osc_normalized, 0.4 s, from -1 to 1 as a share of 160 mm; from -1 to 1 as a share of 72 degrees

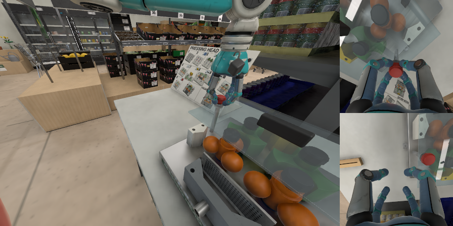R 329 -280 1021, -1 0 -100, 99 15 -1, 48, tips 0 -31 123, 31 0 123, 0 30 123, -31 0 123. L 485 66 979, 0 -1 -100, -84 55 0, 24, tips 0 18 122, 19 0 122, 0 -20 122, -19 0 122. Base. Head 30 34. Camera 152 44 1131, 72 41 -56, 50 -87 0

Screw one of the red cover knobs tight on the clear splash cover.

[0.076, 0.299, 0.015, 0.003, -0.004, 0.414, 0.34, 0.000, 0.036, -0.004, -0.044, 0.000, -0.007, 0.000, -0.040, -0.007, 0.043, 0.000, -0.007, 0.000, 0.000, 0.000, 0.000, 0.000, 0.000, 0.85, 0.000, 0.000, 0.000, 0.000, 0.000, 0.000, 0.000, 0.000, 0.000, 0.000, 0.000, 0.000, 0.000, 0.000, 0.000, 0.000, 0.000]
